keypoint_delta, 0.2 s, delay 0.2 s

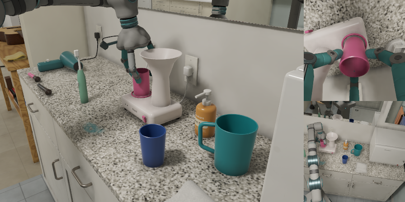R -48 336 954, 16 99 5, 20 -8 98, 57, tips 0 -39 178, 33 19 179, -33 19 178. Camera 475, -1 42 91, 100 2 0

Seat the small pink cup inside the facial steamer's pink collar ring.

R500503500503500515497502485t500512496i486492494m514493494
